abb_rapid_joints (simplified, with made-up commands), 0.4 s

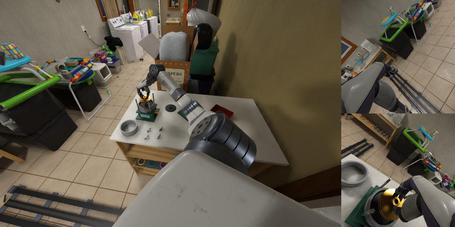R joints 29 46 6 76 59 -82 -31, 581 -518 175, 0 0 -100, 95 32 0, 15, tips 14 29 124, 23 60 125, 6 58 125, -10 43 56, -22 41 51. L joints 93 12 -67 83 55 -98 61, 625 -5 405, 0 0 -100, -100 0 0, 96, tips 15 12 123, 21 -106 124, 4 -106 125, -13 -107 122, -28 -104 102. Torso joints 788. Base. Head -58 46. Camera 92 -69 661, 37 -60 -72, -85 -52 0
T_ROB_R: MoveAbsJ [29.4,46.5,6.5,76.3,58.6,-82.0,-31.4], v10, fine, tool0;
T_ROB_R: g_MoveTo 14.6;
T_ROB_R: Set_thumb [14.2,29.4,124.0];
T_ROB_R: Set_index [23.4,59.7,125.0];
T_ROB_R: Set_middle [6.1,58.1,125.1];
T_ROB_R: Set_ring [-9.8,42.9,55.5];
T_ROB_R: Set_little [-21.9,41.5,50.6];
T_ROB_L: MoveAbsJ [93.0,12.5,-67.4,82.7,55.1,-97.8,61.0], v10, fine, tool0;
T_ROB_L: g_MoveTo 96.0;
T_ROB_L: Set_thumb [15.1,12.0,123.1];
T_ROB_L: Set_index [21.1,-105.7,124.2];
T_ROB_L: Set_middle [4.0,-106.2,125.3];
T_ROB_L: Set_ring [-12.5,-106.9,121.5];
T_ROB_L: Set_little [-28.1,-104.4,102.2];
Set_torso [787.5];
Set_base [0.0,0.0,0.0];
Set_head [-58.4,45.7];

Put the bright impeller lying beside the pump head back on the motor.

T_ROB_R: MoveAbsJ [27.7,45.7,6.7,75.5,58.4,-80.1,-32.5], v50, fine, tool0;
T_ROB_R: g_MoveTo 0.0;
T_ROB_R: Set_thumb [15.1,50.3,117.1];
T_ROB_R: Set_index [21.6,49.0,121.0];
T_ROB_R: Set_middle [5.6,48.1,120.2];
T_ROB_R: Set_ring [-9.9,43.1,55.2];
T_ROB_R: Set_little [-21.5,41.5,50.7];
T_ROB_L: MoveAbsJ [93.0,12.4,-67.5,82.5,55.0,-97.8,61.0], v10, fine, tool0;
Set_base [-0.1,0.0,0.0];
